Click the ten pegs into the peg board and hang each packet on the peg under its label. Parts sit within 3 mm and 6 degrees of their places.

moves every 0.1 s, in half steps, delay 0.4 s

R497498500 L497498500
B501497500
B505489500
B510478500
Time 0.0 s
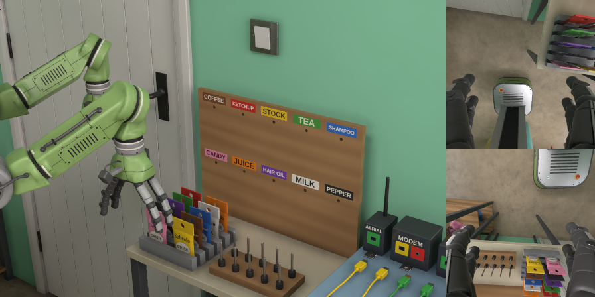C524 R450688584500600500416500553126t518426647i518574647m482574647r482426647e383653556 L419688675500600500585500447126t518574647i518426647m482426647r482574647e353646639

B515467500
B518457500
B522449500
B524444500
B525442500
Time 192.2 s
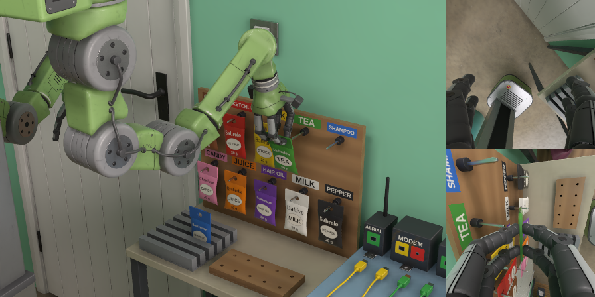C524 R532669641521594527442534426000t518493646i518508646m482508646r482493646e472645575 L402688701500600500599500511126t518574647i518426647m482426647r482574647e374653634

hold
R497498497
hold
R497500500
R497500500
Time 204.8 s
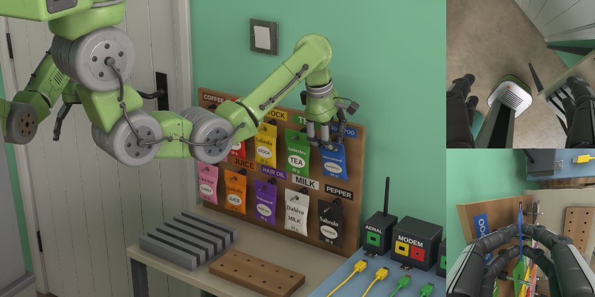C524 R559671636521594527442535426000t518492646i518507646m482508646r482493646e487641577 L402688701500600500599500511126t518574647i518426647m482426647r482574647e374653634

hold
Rt500504498i500494497m500494497r500506497
R499498499t500501500i500499500m500499500r500501500
Rt500499500i500501500m500501500r500499500
Rt500498500i500502500m500502500r500499500
Rt500498500i500502500m500502500r500498500
Rm500502500
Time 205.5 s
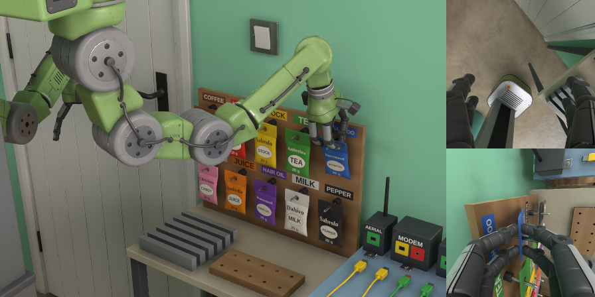C524 R560671637523593530443538427000t518492646i518508646m482508646r482492646e487641577 L402688701500600500599500511126t518574647i518426647m482426647r482574647e374653634

hold
hold
hold
Ri500501500r500499500
Rt500499500
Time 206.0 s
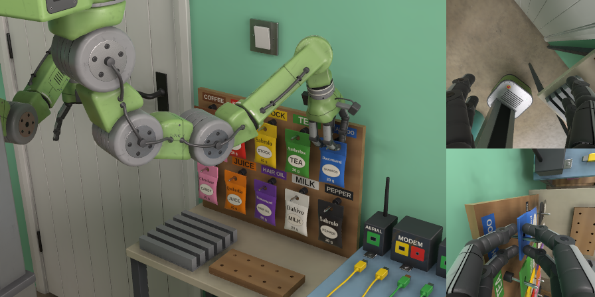C524 R560671637523593530443538427005t518489647i518510647m482511646r482490647e487641577 L402688701500600500599500511126t518574647i518426647m482426647r482574647e374653634

hold
Ri500501500r500499500
Rm500501500
Ri500501500
hold
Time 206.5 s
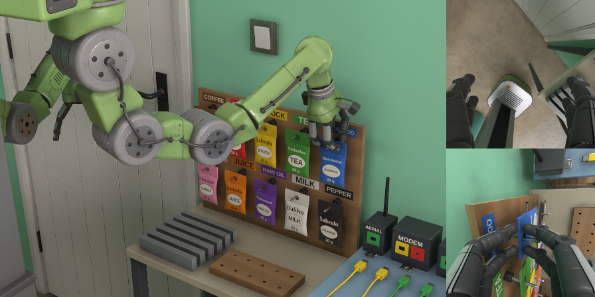C524 R560671637523593530443538427006t518489647i518511647m482511646r482489647e487641577 L402688701500600500599500511126t518574647i518426647m482426647r482574647e374653634

R497492497t500495500i500506500m500505500r500495500
R494480495t500489500i500511500m500511500r500489500
R483470480t500484500i500516500m500516500r500484500
R467468456t500486500i500515500m500515500r500485500
R446474432
R427478407
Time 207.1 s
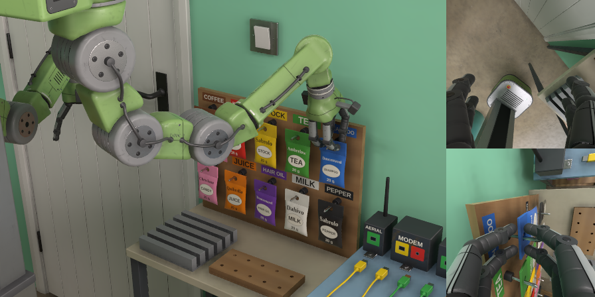C524 R560670637523593530443538427016t518484647i518516647m482516646r482485647e487641577 L402688701500600500599500511126t518574647i518426647m482426647r482574647e374653634

R417484395499500501500
R415488391
R426492406
R443496429
R465498458
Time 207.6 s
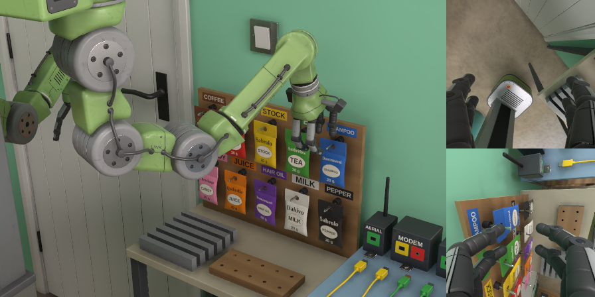C524 R548664622524592530443539427044t518470647i518530647m482530646r482470647e479644569 L402688701500600500599500511126t518574647i518426647m482426647r482574647e374653634

R485500481
hold
hold
hold
hold
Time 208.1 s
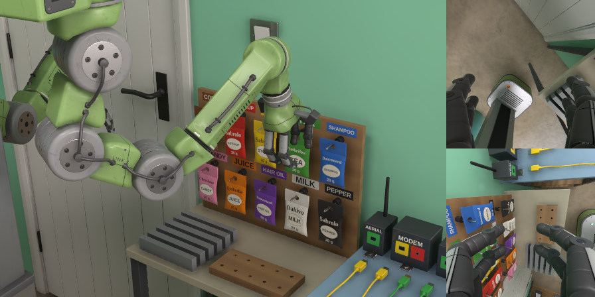C524 R534662604524592530443538427045t518470647i518531647m482531646r482470647e463648556 L401688701500600500599500511126t518574647i518426647m482426647r482574647e374653634

hold
hold
hold
hold
hold
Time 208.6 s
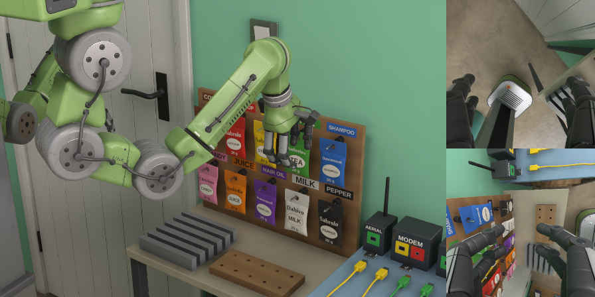C524 R534663604523593530443538427045t518470647i518531647m482531646r482470647e463648556 L402688701500600500599500511126t518574647i518426647m482426647r482574647e374653634

hold
hold
hold
hold
hold
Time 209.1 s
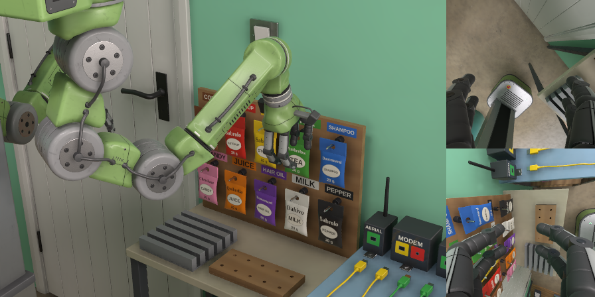C524 R534663604523593530443537427045t518470647i518531647m482531646r482470647e463648556 L402688701500600500599500511126t518574647i518426647m482426647r482574647e374653634

hold
hold
hold
hold
hold
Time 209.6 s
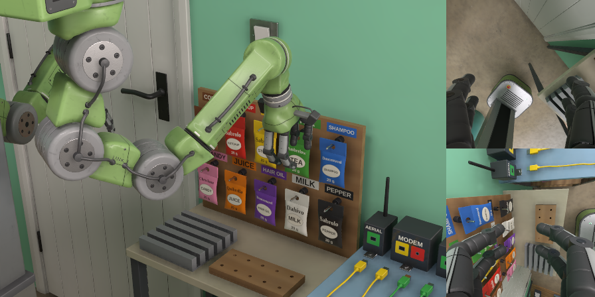C524 R534663604523593530443538427045t518470647i518531647m482531646r482470647e463648556 L402688701500600500599500511126t518574647i518426647m482426647r482574647e374653634

done
